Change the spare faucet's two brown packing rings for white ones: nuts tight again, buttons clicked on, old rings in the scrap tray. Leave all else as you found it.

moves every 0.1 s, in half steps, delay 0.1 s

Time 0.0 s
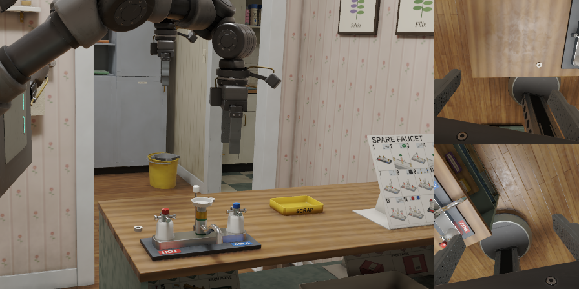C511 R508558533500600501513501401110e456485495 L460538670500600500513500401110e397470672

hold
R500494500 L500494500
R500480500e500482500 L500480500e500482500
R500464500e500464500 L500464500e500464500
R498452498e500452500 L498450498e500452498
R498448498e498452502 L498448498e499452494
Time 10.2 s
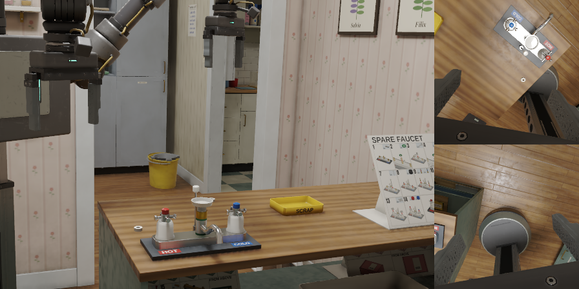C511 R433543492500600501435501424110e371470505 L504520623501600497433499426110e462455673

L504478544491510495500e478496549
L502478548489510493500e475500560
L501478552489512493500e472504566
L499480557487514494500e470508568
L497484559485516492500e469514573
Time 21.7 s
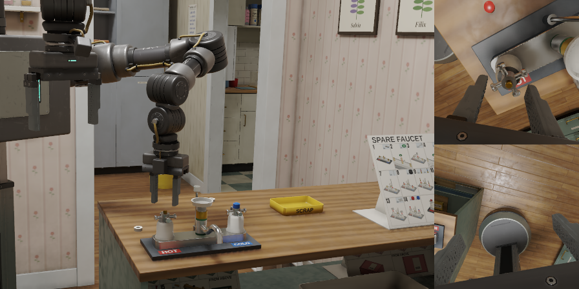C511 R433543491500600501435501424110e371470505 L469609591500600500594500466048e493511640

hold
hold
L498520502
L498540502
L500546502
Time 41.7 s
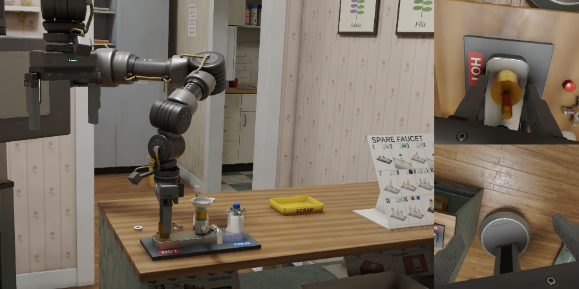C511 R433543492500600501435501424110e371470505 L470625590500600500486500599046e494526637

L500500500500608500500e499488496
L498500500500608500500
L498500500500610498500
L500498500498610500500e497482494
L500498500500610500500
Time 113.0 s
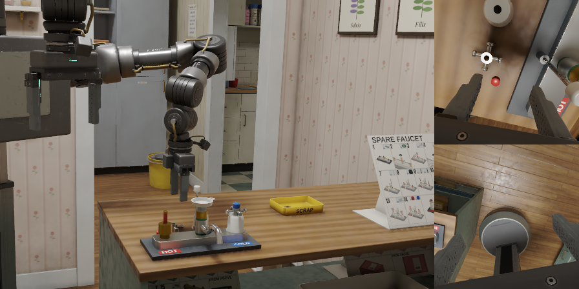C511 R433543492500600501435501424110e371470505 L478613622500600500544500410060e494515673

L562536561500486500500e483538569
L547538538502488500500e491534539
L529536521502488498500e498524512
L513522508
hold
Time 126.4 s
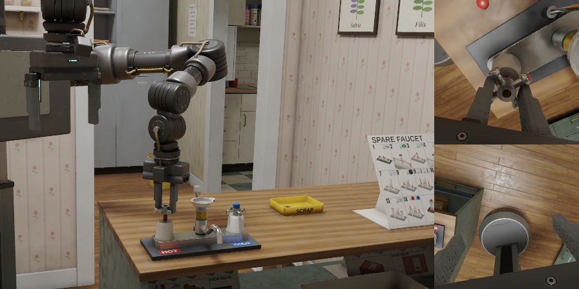C511 R433543492500600501435501424110e371470505 L470613590500600500593500463030e494517639

L500510498
L498522498
L498526500
L500520500
L500512500
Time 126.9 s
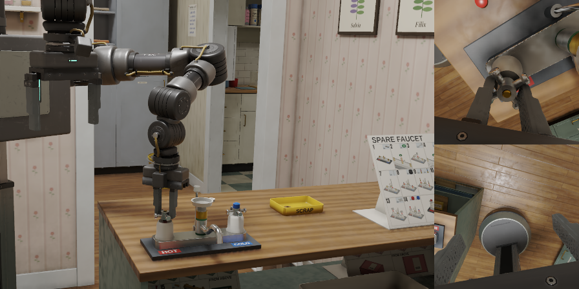C511 R433543492500600501435501424110e371470505 L470617590500600500593500463030e494520638

L500506500500500500518
hold
hold
hold
hold
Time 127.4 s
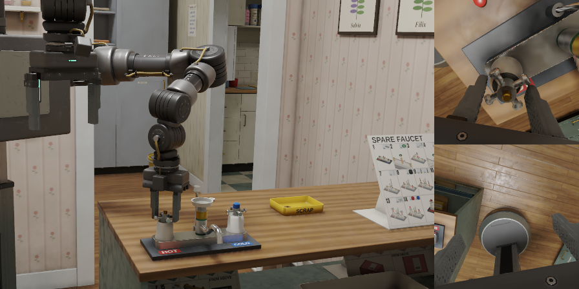C511 R433543492500600501435501424110e371470505 L470618590500600500593500463048e494521638

hold
hold
L498482500
L498462500
L499444506e498454512
L496438517500498500486
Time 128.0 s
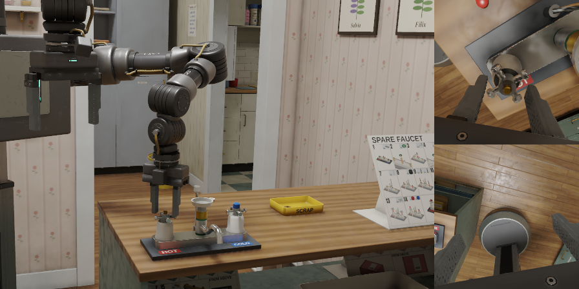C511 R433543492500600501435501424110e371470505 L470613590500600500593500463048e494519639

L492458535500486500500
L487488556500474500500
L485522572500468500500
L484546581500466500500
L484558579502466502500
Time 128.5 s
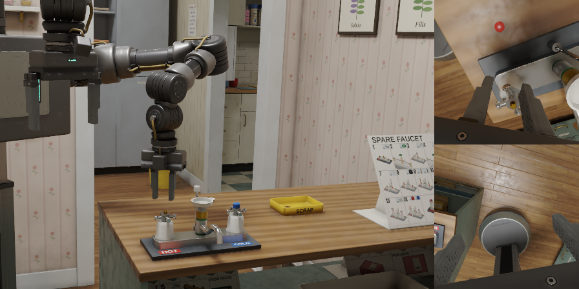C511 R433543492500600501435501424110e371470505 L467609604500600499598500482034e494514649

L485560569500468502500
L488568548500468500500e504550528
L491572527500466500500
L498562512500466500500
L499546506500470500500
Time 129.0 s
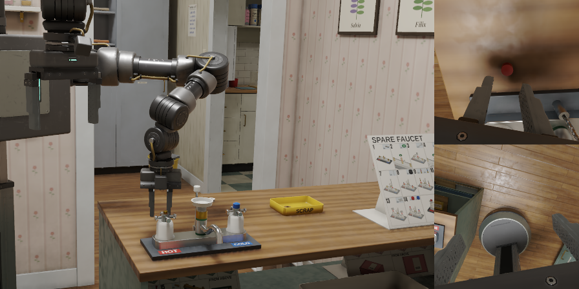C511 R433543492500600501435501424110e371469505 L464627617500600500599500512034e496527659

L499524504500482500500
L498506500500492500500
hold
hold
L500516500
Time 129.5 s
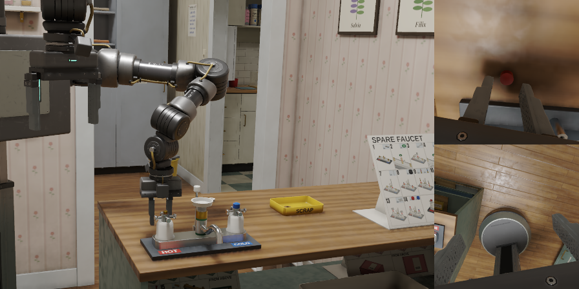C511 R433543492500600501435501424110e371469505 L464631617500600500597500524034e495532659

L500532500
L500534500
L500528500
L500518500
hold
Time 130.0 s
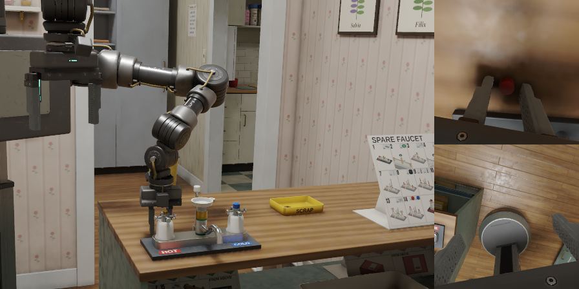C511 R433543492500600501435501424110e371469505 L464638617500600500597500524034e495537659

L500502500
L500500500500500498475
hold
L500500500
hold
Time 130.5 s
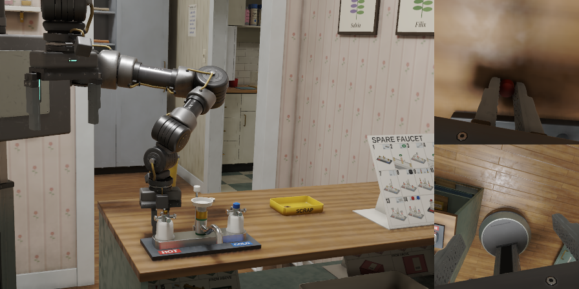C511 R433543492500600501435501424110e371469505 L464639617500600500597500524018e495538659

hold
hold
L500482498
L501462496
L503434490e505448495
Re500502502 L502418484e503434490
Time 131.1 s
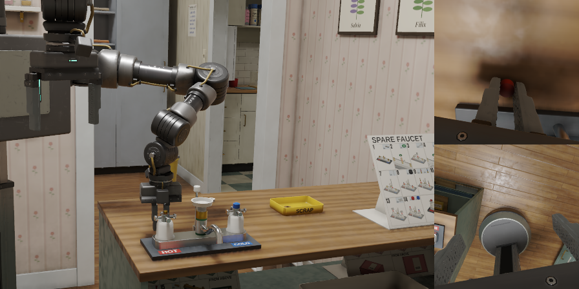C511 R433543492500600501435501424110e371469505 L464633617500600500597500524018e495535659

Re498500500 L505414473e502432484
L507420463e499440476
L512430448e498444466
L514436434e496446456
L516450423e493458444
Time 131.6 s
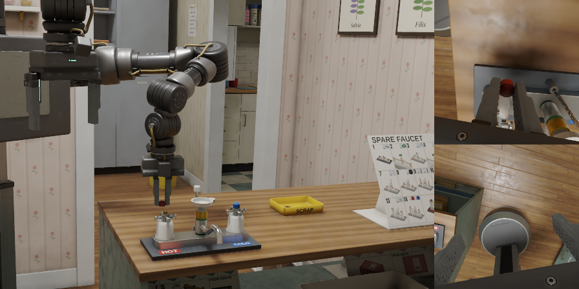C511 R433543492500600501435501424110e371470505 L466613607500600500597500524018e495519654

L518464417e490468437
L514478434e491484449
L511484456e494492469
L505494479e498496488
hold
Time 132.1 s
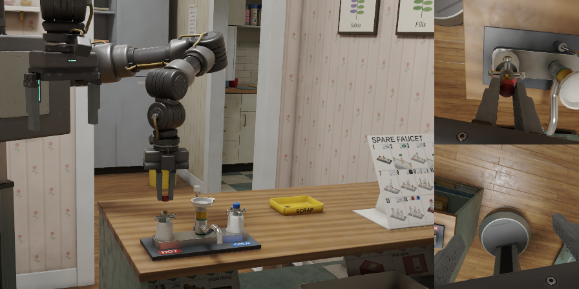C511 R433543491500600501435501424110e371470505 L470605590500600500597500524018e493511641

hold
hold
L500512500
L500524500500502500500
L500528500
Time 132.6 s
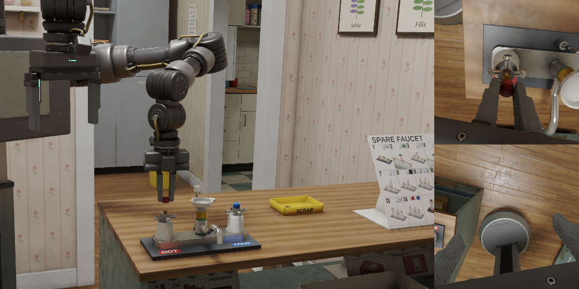C511 R433543492500600501435501424110e371470505 L470607590500600500597500524018e493512640

L500524500
L500518500
L500512500
L498512500
L498512502
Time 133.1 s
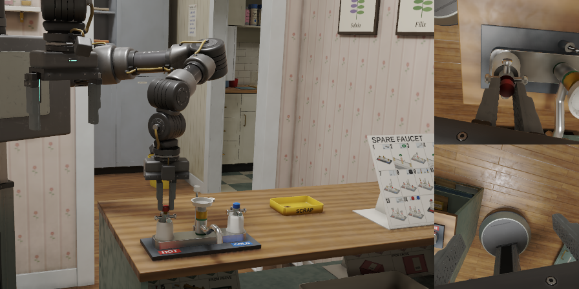C511 R433543492500600501435501424110e371470505 L470612590500600500597500523018e493516639

L500512502
L500510500
L500510500
L500512500
hold
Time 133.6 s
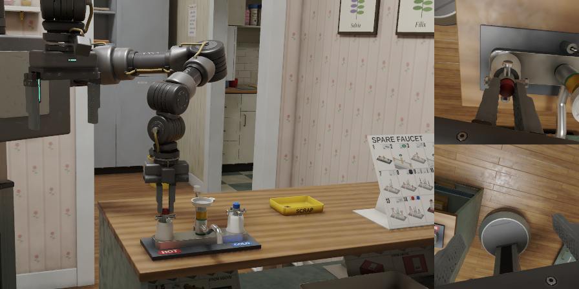C511 R433543492500600501435501424110e371470505 L470613590501600500597499523018e494518639

L500510500
L500504500
L500498500
L500496500
hold
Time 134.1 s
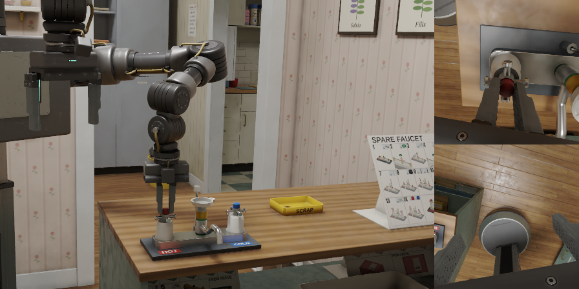C511 R433543492500600501435501424110e371470505 L470613590500600500597500523018e494518639

hold
hold
L500498500500500500516
hold
hold
L498498502
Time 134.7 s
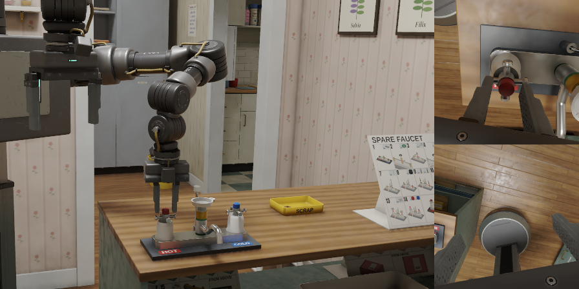C511 R433543492500600501435501424110e371470505 L470613590500600500597500523034e494517639

L498496502
L500482500
L504466499
L519454506
L538454513
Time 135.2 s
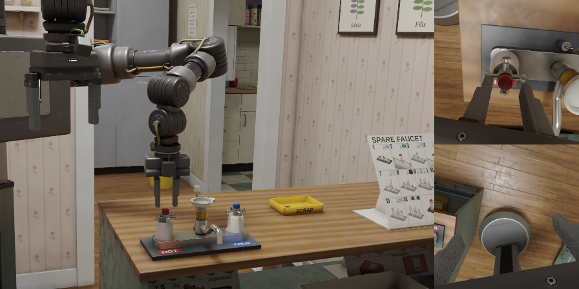C511 R433543492500600501435501424110e371470505 L471608590500600500597500523034e493515640

L566470524e502476546
L587490531e502486550
L599498534e505500554
L601500533e504506546
L599500534e500500534
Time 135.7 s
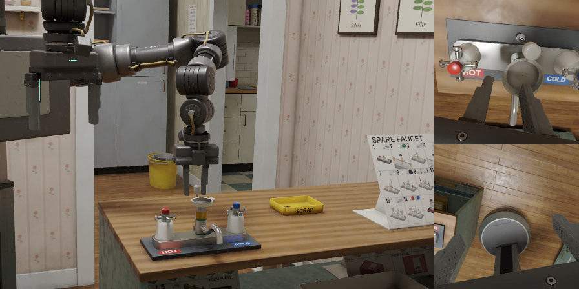C511 R433543492500600501435501424110e371470505 L491603597500600500597500523034e494510652

L595502532
L588504529
L578510526
L557518519
L536522512
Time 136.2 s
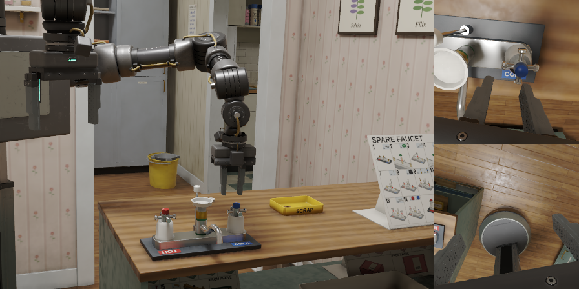C511 R433543492500600501435501424110e371470505 L514604605500600500597500523034e494512658

L517516506
hold
hold
hold
L495512507
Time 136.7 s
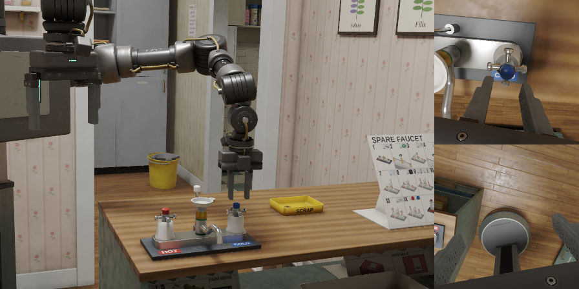C511 R433543492500600501435501424110e371470505 L517607606500600500597500523034e495514657

L492524515
L494528515
L497526508
L498518502
hold
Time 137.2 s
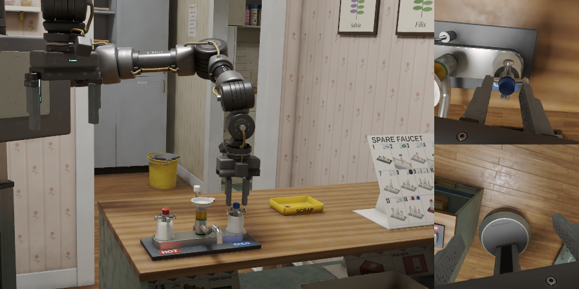C511 R433543492500600501435501424110e371470505 L516613609500600500597500523034e495517659

hold
L500500500500500500475
hold
hold
hold
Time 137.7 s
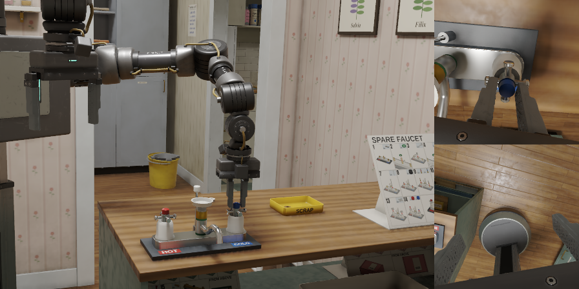C511 R433543492500600501435501424110e371470505 L516614609500600500597500523024e495517659

hold
hold
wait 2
L500480500500508500500
L502460504500518500500
L516448516500524500500
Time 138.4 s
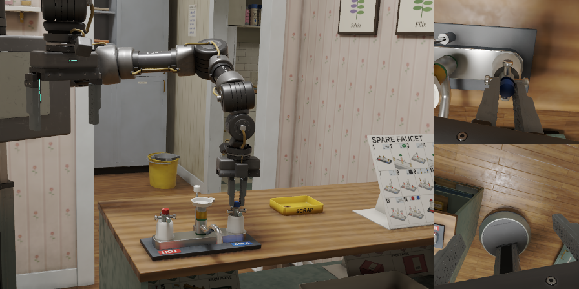C511 R434543492500600501435501424110e371470505 L516611609500600500598500519018e495517659

L530462532502524500500
L546496547500524500500
L555532555500522502500
L553558552500524500500
L539570537500524498500e504546501
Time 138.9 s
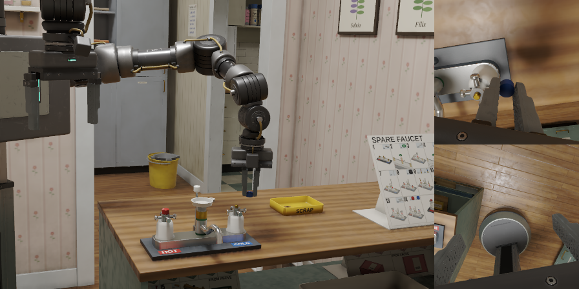C511 R433543492500600501435501424110e371470505 L527610619499600500600501497018e495514664

L528584527500524498500e505556495
Re500502498 L521594520500522498500e503568490
L516588514500522498500e500564488
L512576513500522500500
L509554507500514500500
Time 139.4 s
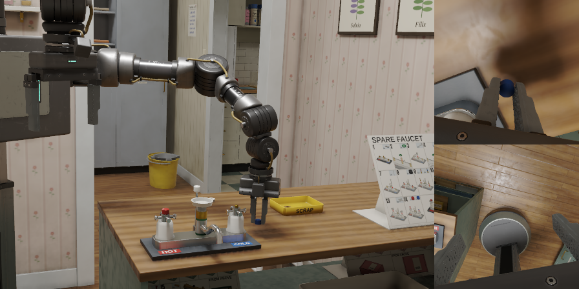C511 R433543491500600501435501424110e371470505 L533632625500600500597500476018e495529662

L502536502
L498518500
L498508500500500498516
hold
hold
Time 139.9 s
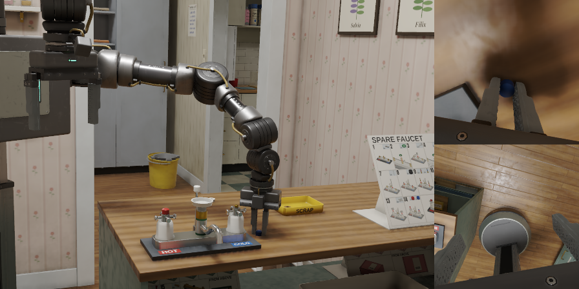C511 R433543492500600501435501424110e371470505 L534639626500600500596500472018e495535660

hold
hold
hold
hold
hold
L500482500500502500500
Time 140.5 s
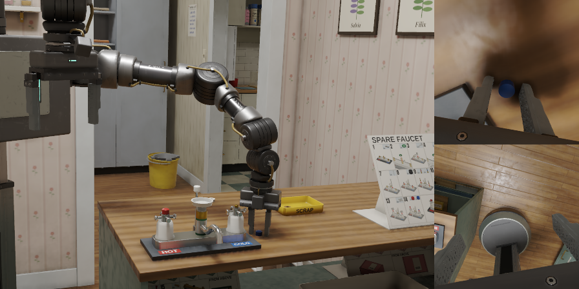C511 R433543492500600501435501424110e371470505 L534639626500600500596500472034e495535660

L498460500500504500514
L493434493500504500500
L484414486500504500500
L479404480500504500500
L477406477500504502500
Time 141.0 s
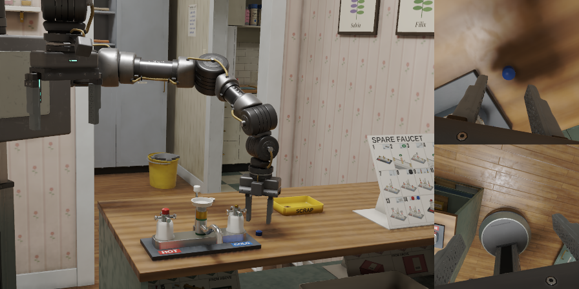C511 R433543492500600501435501424110e371470505 L533629625500600500595500470048e495527663

L472424473500504502500
L466446468
L452468454502504500500
L442482443
L449494450500504502500
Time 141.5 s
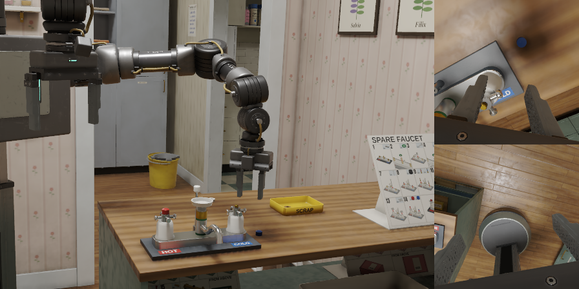C511 R433543492500600501435501424110e371470505 L524609616500600500594500466048e495516664

L465502466498504502500
L482506484
hold
hold
hold
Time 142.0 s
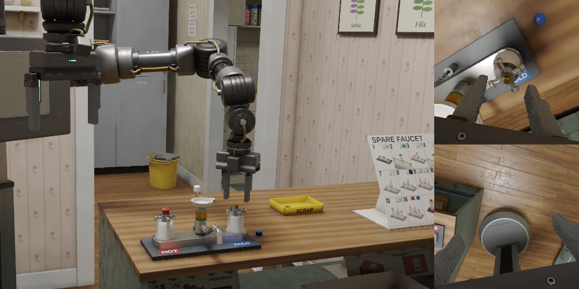C511 R433543492500600501435501424110e371470505 L516609609500600500593500464048e495516661

L500520500500506500500
L500538500502512500500
L500544500e502518488
L502536500e501512494
L500524502
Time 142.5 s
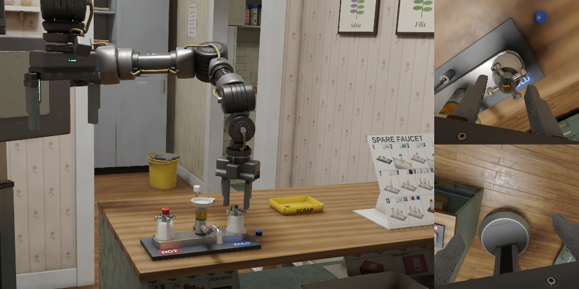C511 R433543492500600501435501424110e371470505 L516615609500600501591500459048e495519659

L500508500
hold
L498500500500500500477
hold
hold
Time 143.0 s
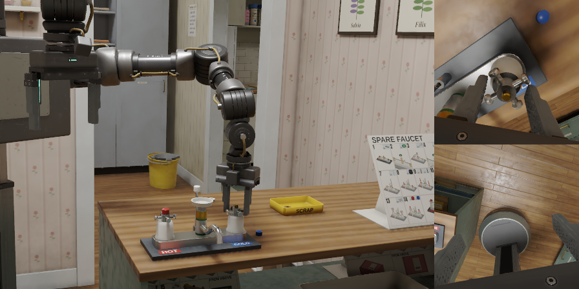C511 R433543492500600501435501424110e371470506 L516618609500600501591500459048e495521658

L500500500
hold
hold
L500500500500500500492
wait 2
L500482500
L500462500
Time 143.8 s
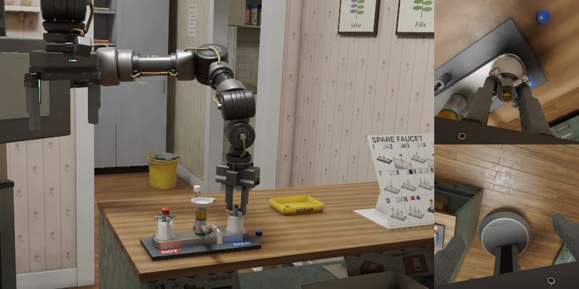C511 R433543492500600501435501424110e371470505 L516618609500600501591501459030e495521658

L499442504
L494434513
L486450530500496500500
L478480549500492500500
L474516564500490500500
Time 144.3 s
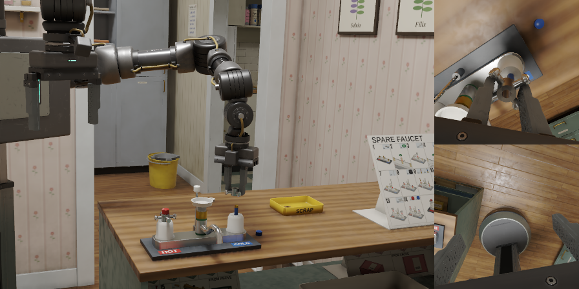C511 R433543491500600501435501424110e371470505 L514605613500600500592500461030e494514664

L474544566500492500500
L476570562500492502500
L477584553500490502500e495542543
L480588545500490500500e496542533
L483582538500490498500e497538521
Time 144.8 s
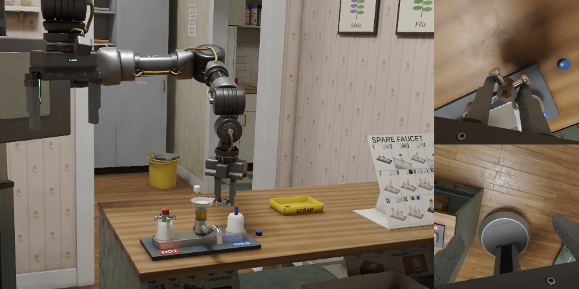C511 R433543492500600501435501424110e371470505 L508621629499600501595501469030e493521679

L486572532500490500500
L489560524498492500500
L496544513
L499530504500498500500
L500516500
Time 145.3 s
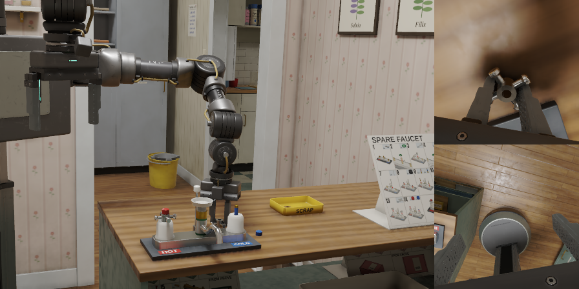C511 R433543492500600501435501424110e371470505 L506637635500600500597500475030e492530682

L498508498500500498518
hold
L498500500500500500500
L500500500
hold
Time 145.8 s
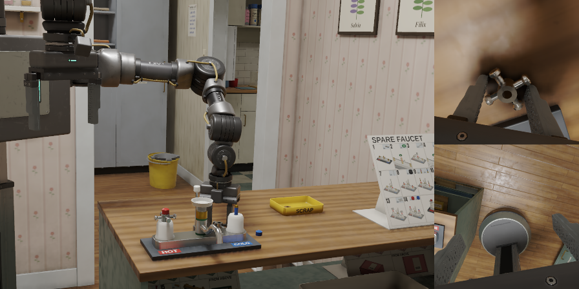C511 R433543492500600501435501424110e371470505 L505639635500600500597500475048e492531681

hold
hold
hold
L500482500
L502460498500502500512
L504436487500510500500
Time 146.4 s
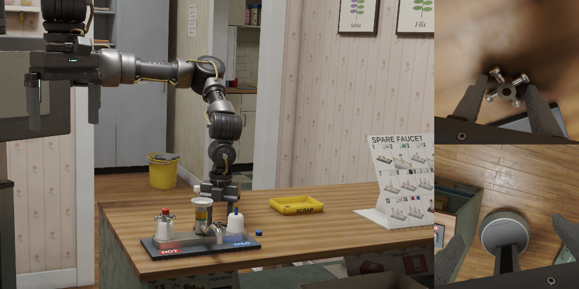C511 R433543492500600501435501424110e371470505 L505637635500600500597500475048e492531682

L509418477500520500500
L516410464500526500500
L518412453500526500500e506448467
L520420449502526502500
L521436447502526502500
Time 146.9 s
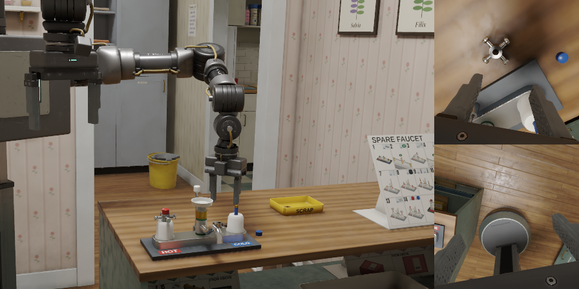C511 R433543492500600501435501424110e371470505 L509615626500600499590499457060e493520680

L526462436500526500500
L529488428500526500500
L524504436500526500500
L518508453500524500500
L509504479500516498500
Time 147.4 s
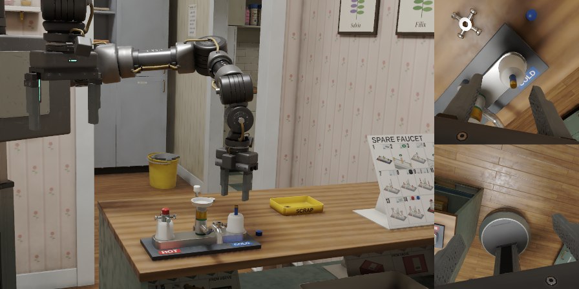C511 R433543491500600501435501424110e371470505 L515608610500600500577500437060e495515663

hold
hold
hold
L500520498
L500540498
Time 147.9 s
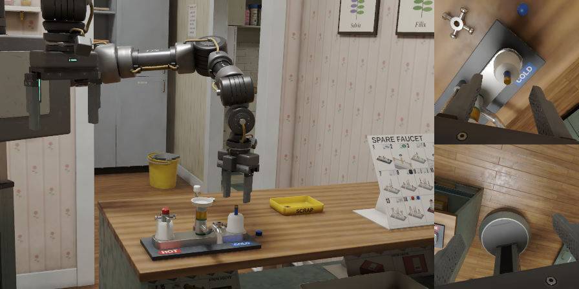C511 R433543492500600501435501424110e371470505 L516609609500600500574500433060e495515660

L500556500
L500562502
L500554502
L500536500
L500518498
